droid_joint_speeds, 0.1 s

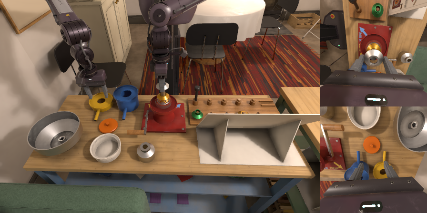R joints 106 60 -124 101 -69 4 -54, 461 -335 168, 0 0 -100, 6 -100 0, 60. L joints 104 2 -112 88 -69 14 83, 448 -44 207, 0 0 -100, 100 -5 -1, 57. Torso joints 733. Base. Camera 1072 -38 691, -71 -2 -70, 1 100 -4

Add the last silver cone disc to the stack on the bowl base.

[0.00, 0.00, 0.00, 0.01, 0.00, 0.00, 0.00, 0.45, -0.15, -0.02, -0.09, -0.05, 0.09, -0.13, -0.03, 0.51, 0.000, 0.000, 0.000, 0.00]
